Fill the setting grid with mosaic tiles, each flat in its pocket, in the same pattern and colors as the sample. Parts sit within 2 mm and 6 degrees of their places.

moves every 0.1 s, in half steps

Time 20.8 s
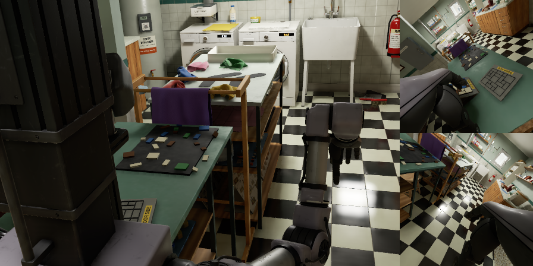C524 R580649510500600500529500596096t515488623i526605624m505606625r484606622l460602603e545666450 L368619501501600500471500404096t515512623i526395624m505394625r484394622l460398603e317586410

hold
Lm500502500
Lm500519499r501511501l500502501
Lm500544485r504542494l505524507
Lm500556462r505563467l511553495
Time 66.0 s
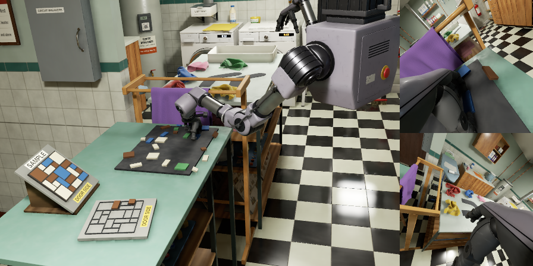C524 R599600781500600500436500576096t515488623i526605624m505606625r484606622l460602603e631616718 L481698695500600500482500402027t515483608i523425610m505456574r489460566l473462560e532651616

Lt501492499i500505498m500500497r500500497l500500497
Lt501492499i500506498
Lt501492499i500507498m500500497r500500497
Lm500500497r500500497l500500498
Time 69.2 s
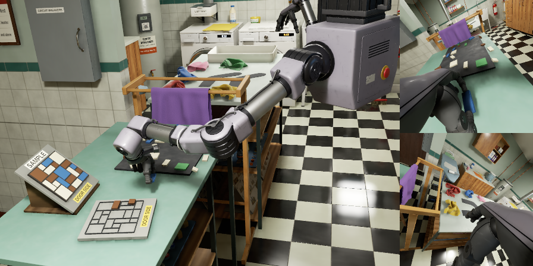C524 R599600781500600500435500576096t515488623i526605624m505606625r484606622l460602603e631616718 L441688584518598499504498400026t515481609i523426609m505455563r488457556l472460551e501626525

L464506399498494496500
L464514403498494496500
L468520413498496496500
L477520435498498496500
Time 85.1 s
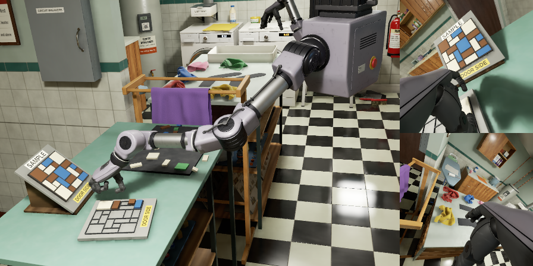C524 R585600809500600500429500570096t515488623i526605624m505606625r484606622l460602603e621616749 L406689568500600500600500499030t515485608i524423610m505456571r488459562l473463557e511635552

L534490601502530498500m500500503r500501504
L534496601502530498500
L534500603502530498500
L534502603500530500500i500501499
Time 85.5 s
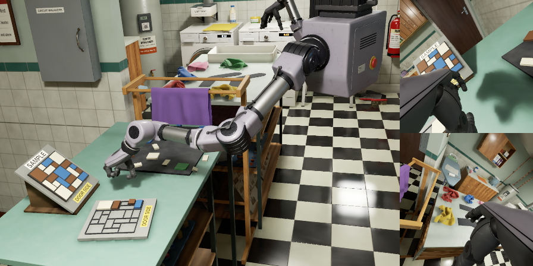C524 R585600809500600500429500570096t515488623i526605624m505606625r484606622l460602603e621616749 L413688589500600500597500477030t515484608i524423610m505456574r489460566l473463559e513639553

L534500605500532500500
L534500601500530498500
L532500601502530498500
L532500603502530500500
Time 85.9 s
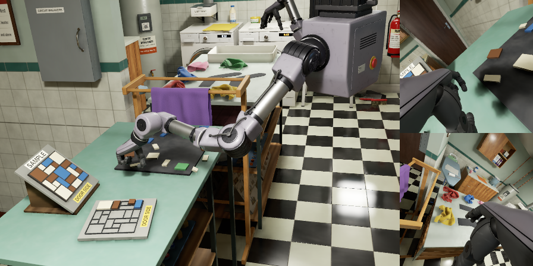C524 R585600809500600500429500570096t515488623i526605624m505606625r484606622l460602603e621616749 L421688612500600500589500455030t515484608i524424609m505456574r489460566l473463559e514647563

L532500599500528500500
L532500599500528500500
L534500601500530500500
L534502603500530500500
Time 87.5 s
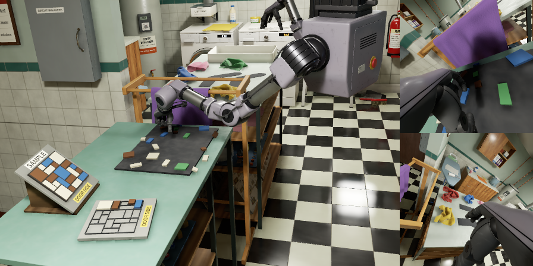C524 R585600809500600500429500570096t515488623i526605624m505606625r484606622l460602603e621616749 L451689700500600499520499402030t515484608i524424609m505456574r489460566l473463559e520646633

L525518577502522500500
L518518553502516500500
L509516526500508500500
L502512510
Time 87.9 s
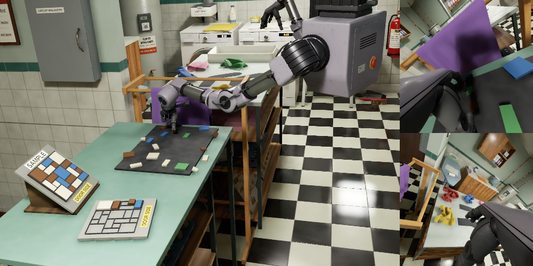C524 R585600809500600500429500570096t515488623i526605624m505606625r484606622l460602603e621616749 L455693713500600500508500400030t515484608i524424609m505456574r489460566l473463559e519637642

hold
hold
hold
hold
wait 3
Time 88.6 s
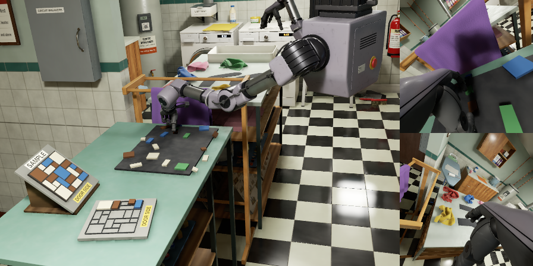C524 R585600809500600500429500570096t515488623i526605624m505606625r484606622l460602603e621616749 L455694713500600500508500400030t515484608i524424609m505456574r489460566l473463559e519637642

hold
L500512500t500497500i500503500
L500522500t500495500i499505500
L500522500
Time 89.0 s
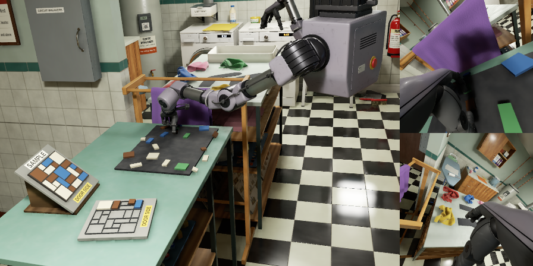C524 R585600809500600500429500570096t515488623i526605624m505606625r484606622l460602603e621616749 L455697713500600500508500400025t515481608i523427609m505456574r489460566l473463559e519636643

L498516500500502500500t500495500i499504500
L498510500t500496500i499504500
L500508498500500500500i500504501
Lt500498500
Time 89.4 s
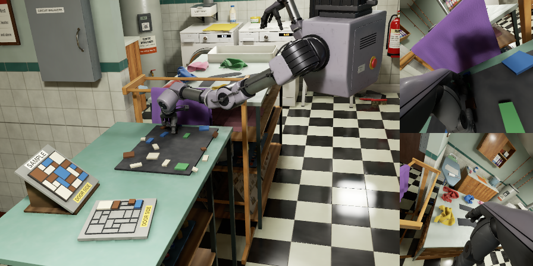C524 R585600809500600500429500570096t515488623i526605624m505606625r484606622l460602603e621616749 L454697713500600501507501400017t515477608i523433608m505456574r489460566l473463559e518635643

Lt500498500i500503502
Lt500497500i500503501
Lt500497500i500504501
Lt500497500i500504501
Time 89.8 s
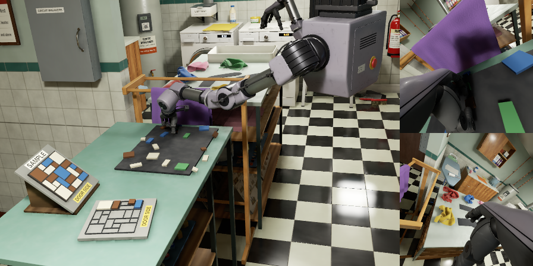C524 R585600809500600500429500570096t515488623i526605624m505606625r484606622l460602603e621616749 L454698713500600501508501400012t515474608i522437609m505456574r489460566l473463559e518635643

Lt500497500i500504501
Lt500497500i500504500
Lt500502500i500505500
Lt500501500i500501500
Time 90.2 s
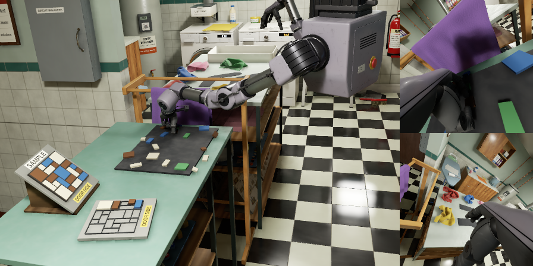C524 R585600809500600500429500570096t515488623i526605624m505606625r484606622l460602603e621616749 L454698713500600500508500400009t515473608i522441610m505456574r489460566l473463559e518635643

Lt500498499i500502499r500500499
Lt501494498i500502498m500500497r500500497l500499498
Ll500500497
Li500504499m500500497r500500497
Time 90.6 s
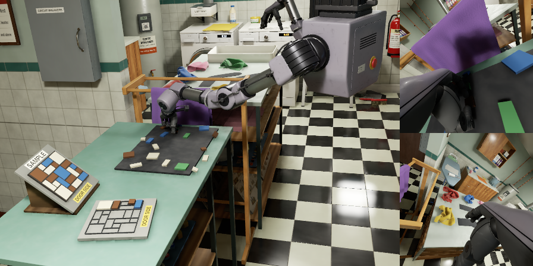C524 R585600809500600500429500570096t515488623i526605624m505606625r484606622l460602603e621616749 L454698713500600500508500400008t515471608i522440609m505456571r489459563l473462557e518635643

Lm500500497r500500497l500500498
Lm500500497l500499498
L504496500m500500497r500499498
L502484496
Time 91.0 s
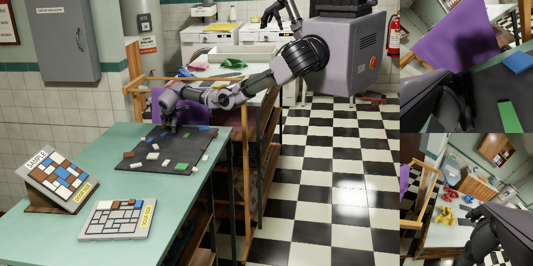C524 R585600809500600500429500570096t515488623i526605624m505606625r484606622l460602603e621616749 L455697713500600500507500400008t516471608i522441610m505456568r488459560l473462555e518635643

L493470474500494500500
L484462447498484502500t501493499i500506497m500500499r500500498l500499498
L481466421498478502500t501493498m500500498r500499498
L474470407498474502500t501492498i500507496m500500497r500499497l500499498
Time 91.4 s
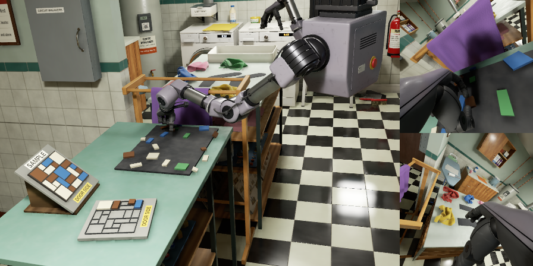C524 R585600809500600500429500570096t515488623i526605624m505606625r484606622l460602603e621616749 L451690700499600499520500402008t516471609i522441610m505456566r488458558l472461553e521645635

L470482397496472502500
L470494397496472502500m500499498l500499498
L469500395498472502500
L470500399498472502500
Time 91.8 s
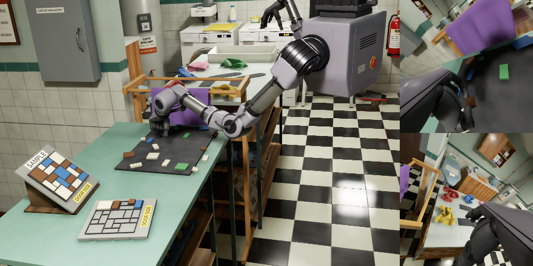C524 R585600809500600500429500570096t515488623i526605624m505606625r484606622l460602603e621616749 L444688678497600497540498408008t515471609i522441610m505455564r488458557l472460551e521655618

L470500399496472502500
L472500399496472502500
L472500397496472504500
L470500397498470504500
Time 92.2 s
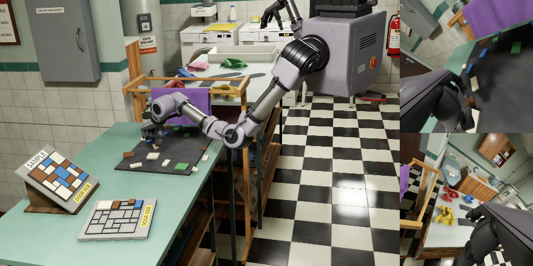C524 R585600809500600500429500570096t515488623i526605624m505606625r484606622l460602603e621616749 L438688656496600494559497419008t515471609i522441610m505455564r488458557l472460551e520658600

L470500401498472502500
L470500399496472502500t501492497m500500499r500499499
L470500399496472504500
L470500399498472504500
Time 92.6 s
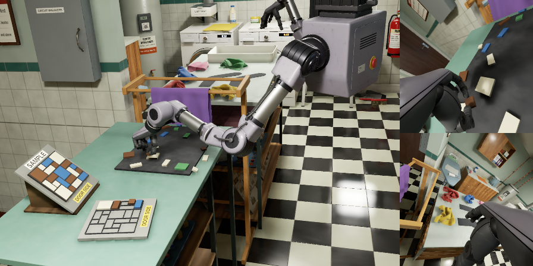C524 R585600809500600500429500570096t515488623i526605624m505606625r484606622l460602603e621616749 L431688634495599491575497433008t515471609i522441610m505455563r488457556l472460551e518656582

L470500397498472504500
L470500397498472502500
L470500399496470502500
L470500401496472504500
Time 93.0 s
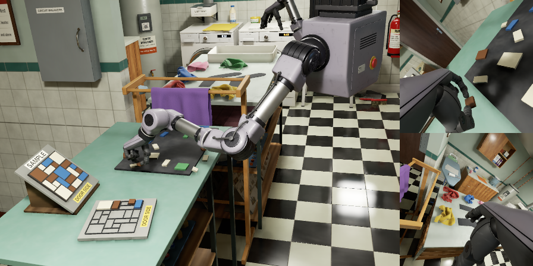C524 R585600809500600500429500570096t515488623i526605624m505606625r484606622l460602603e621616749 L424688612496599488587498451008t515471609i522441610m505455563r488457556l472460551e517650566

L470500397496472504500
L470500397498472504500
L470498399498472504500
L470500401496472502500
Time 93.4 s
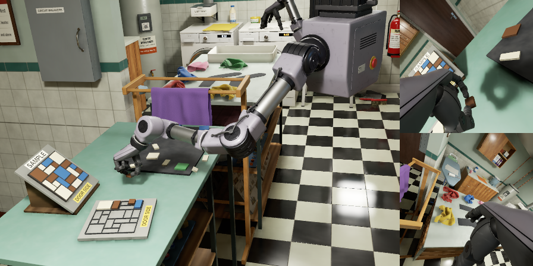C524 R585600809500600500429500570096t515488623i526605624m505606625r484606622l460602603e621616749 L418688589496599485596499471008t515471609i522441610m505455563r488457556l472460551e516641553

L470500401496472502500
L470500399498472504500
L470500397498472504500
L470500399496472504500
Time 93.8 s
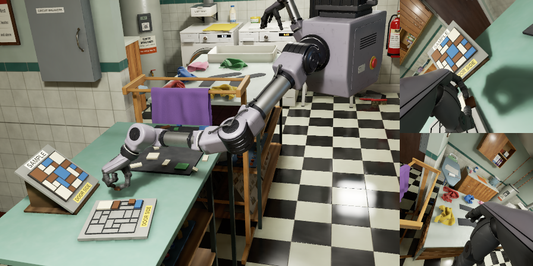C524 R585600809500600500429500570096t515488623i526605624m505606625r484606622l460602603e621616749 L411688567498599483600501492008t515471609i522441610m505455563r488457556l472460551e514635547

L470506401496472504500
L470514403496472504500
L477518423496478502500
L484516447498484502500
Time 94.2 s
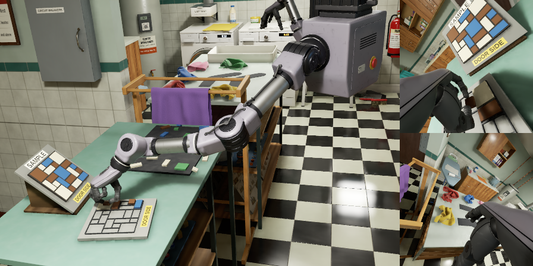C524 R585600809500600500429500570096t515488623i526605624m505606625r484606622l460602603e621616749 L405691548499598481599503510008t515471609i522441610m505455563r488457556l472460551e512634550

L491514474498492502500
L498514494
hold
hold
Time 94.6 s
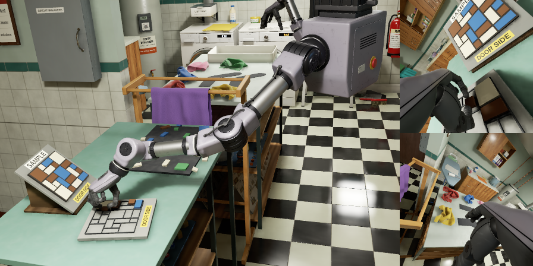C524 R585600809500600500429500570096t515488623i526605624m505606625r484606622l460602603e621616749 L405693546499598480599504512008t515471609i522441610m505455563r488457556l472460551e511635553

hold
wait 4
L502506498
L502512498498498500500
L500512498
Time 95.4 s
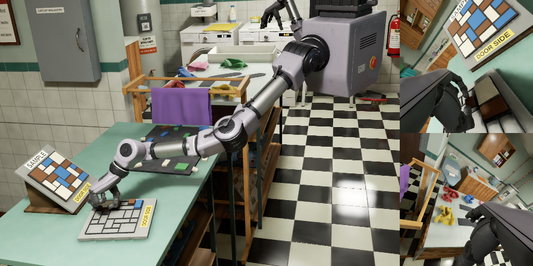C524 R585600809500600500429500570096t515488623i526605624m505606625r484606622l460602603e621616749 L405694546499598480599504512008t515471609i522441610m505455563r488457556l472460551e511636554

L500510502
L500506502
L500504504
hold
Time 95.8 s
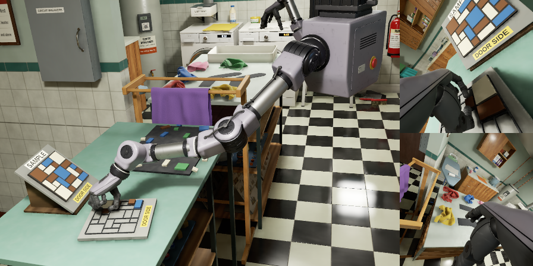C524 R585600809500600500429500570096t515488623i526605624m505606625r484606622l460602603e621616749 L405696547499598479599504513008t515471609i522441610m505455563r488457556l472460551e511637555

hold
hold
Lt501496498i500504498
Lt501500500i500501500
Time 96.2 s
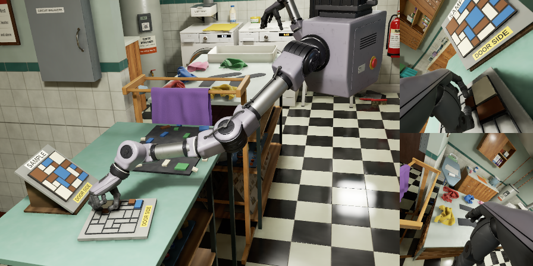C524 R585600809500600500429500570096t515488623i526605624m505606625r484606622l460602603e621616749 L405696547499598479599504513008t515471609i522441610m505455563r488457556l472460551e511637555

L500500500498500500500t500501500i500499500
L500498500
L500490500t500502500i500498500
L502480504502500500500t500503500i501494500m500501504r500502504l500501503
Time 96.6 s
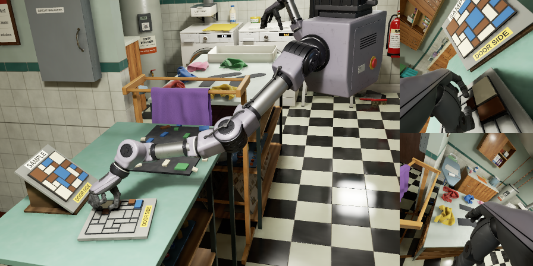C524 R585600809500600500429500570096t515488623i526605624m505606625r484606622l460602603e621616749 L405694547499598479599504513010t515472609i522439610m505455563r488457556l472460551e511637555

L507474526504498500500t500506501i501491500m500501506r500503506l500501504
L512474554504496500500t500508499i501489500m500500506r500503507l500501504
L519478581504494500500m500500506r500501505l500501504
L522482599504492500500t500503499m500500505r500500504l500501504
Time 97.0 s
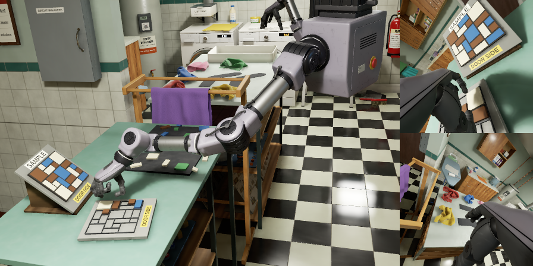C524 R585600809500600500429500570096t515488623i526605624m505606625r484606622l460602603e621616749 L408689560499598481599504516023t515480608i523428610m505456571r489460564l473461556e512637552

L525490607506490500500m500501504l500501504
L525496607506490500500
L524500603506492500500m500500501r500500501
L525502605504492500500m500500501
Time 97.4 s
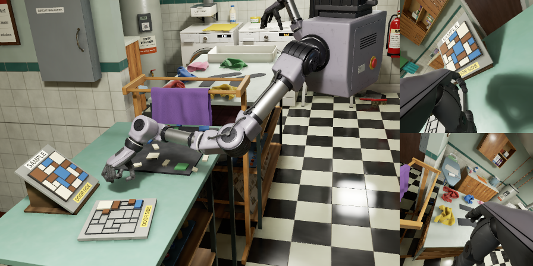C524 R585600809500600500429500570096t515488623i526605624m505606625r484606622l460602603e621616749 L414688583500599485597504523023t515480608i523427610m505457574r489460566l473462559e514645563

L524500603504492500500
L525500605506492500500
L524502603506490500500
L525502605504490500500
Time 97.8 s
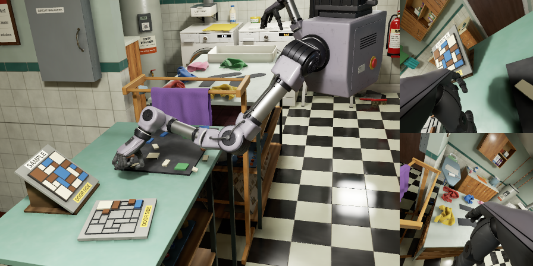C524 R585600809500600500429500570096t515488623i526605624m505606625r484606622l460602603e621616749 L419688606501599489595503530023t515480608i523427610m505457574r489460566l473462560e515653580

L525500607504492500500
L525500605504492500500
L525502605506492502500
L525502605506492502500
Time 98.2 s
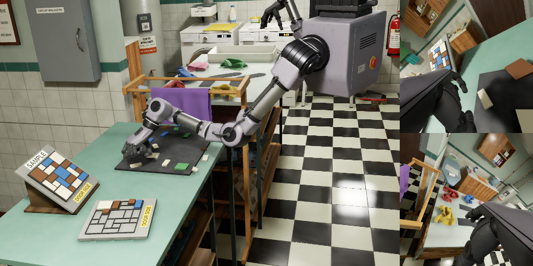C524 R585600809500600500429500570096t515488623i526605624m505606625r484606622l460602603e621616749 L424688629500600493593502536023t515480608i523427610m505457574r489460566l473462560e518657601

L525502607504490500500
L525500607504490500500
L524500603506492500500
L525502605506492500500
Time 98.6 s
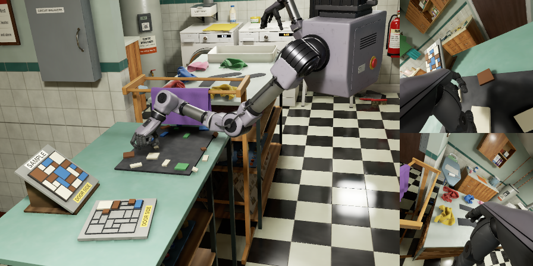C524 R585600809500600500429500570096t515488623i526605624m505606625r484606622l460602603e621616749 L430688652501600497591501542023t515480608i523427610m505457574r489460566l473462560e521654620

L525510605504492502500
L524518601504492502500
L519522579504494500500
L512518556504496500500
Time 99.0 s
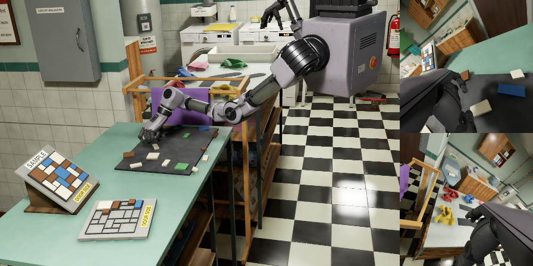C524 R585600809500600500429500570096t515488623i526605624m505606625r484606622l460602603e621616749 L435692671500600499588500547023t515480608i523427610m505457574r489460566l473462560e524647636

L505516528
L502512508
L500506500
hold
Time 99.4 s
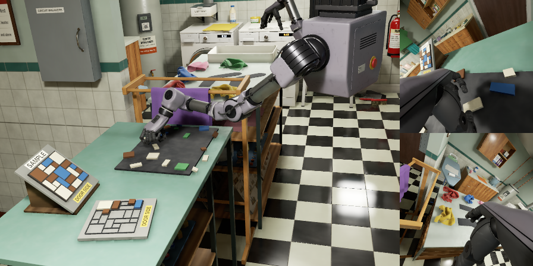C524 R585600809500600500429500570096t515488623i526605624m505606625r484606622l460602603e621616749 L435694674500600500588500547023t515480608i523427610m505457574r489460566l473462560e524646638

hold
hold
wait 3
L498510500500504500500t501496500i500504500
L498520498500506500500t500494500i499505500
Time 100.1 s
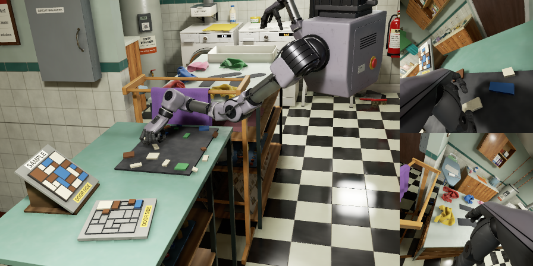C524 R585600809500600500429500570096t515488623i526605624m505606625r484606622l460602603e621616749 L435695673500600500589500545021t515479608i523429610m505457574r489460566l473462560e524646638

L500522498500506500500i499505500
L500518500i500505500
Lt500499500i499505500
L500504500t500499500i499505500
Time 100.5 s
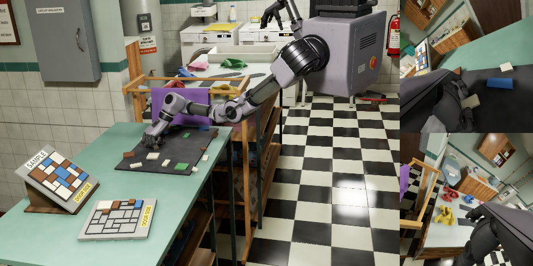C524 R585600809500600500429500570096t515488623i526605624m505606625r484606622l460602603e621616749 L435698673500600500590500544013t515474608i522436610m505457574r489460566l473462560e524647637

Lt500498500i499505500
Lt500497500i499505500
Lt500496500i499505500
Lt500501500i500501499
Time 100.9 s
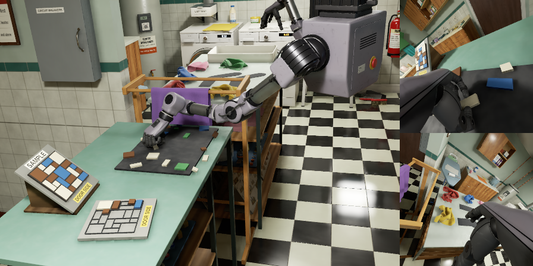C524 R585600809500600500429500570096t515488623i526605624m505606625r484606622l460602603e621616749 L435698673500600500590500544009t515472609i522441610m505457574r489460566l473462560e524647637

Lt501498499i500502498m500500499r500500499
Lt501496498i500505497m500500497r500500497l500500498
Lt501493498i500506497
Lt501494498m500500497r500500497l500500497
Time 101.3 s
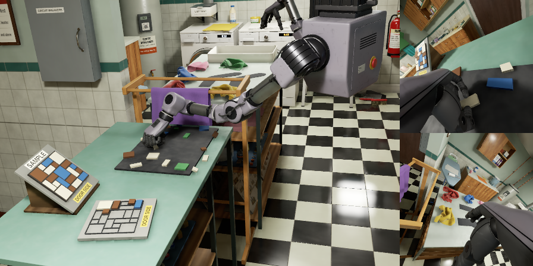C524 R585600809500600500429500570096t515488623i526605624m505606625r484606622l460602603e621616749 L435698673500600500590500544008t515472608i522441609m505457572r489460563l473462558e524647637

Lt501493498i500507497m500500497r500500497
Lm500500497l500500498
L500498500m500500497r500500497l500500498
L500490500m500500497r500499497l500500498
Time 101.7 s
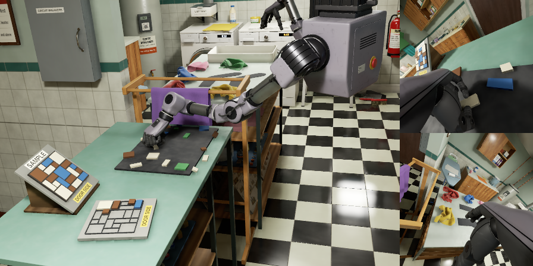C524 R585600809500600500429500570096t515488623i526605624m505606625r484606622l460602603e621616749 L435698673500600500590500544008t515472608i522441610m505457568r489460560l473462555e524647637

L500480496500498500500
L497470474500492502500m500500497r500499497l500499498
L496464448500484502500
L495464422502478502500
